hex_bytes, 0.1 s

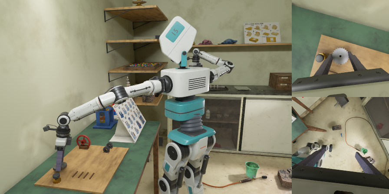R 443 320 1867, 0 100 0, 81 0 58, 128. L -475 607 981, -20 98 -5, -23 1 97, 66. Base. Camera 659, -1 24 97, 100 2 0

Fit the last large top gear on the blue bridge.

8008008008008008000007C18F87657C180E897909800800800
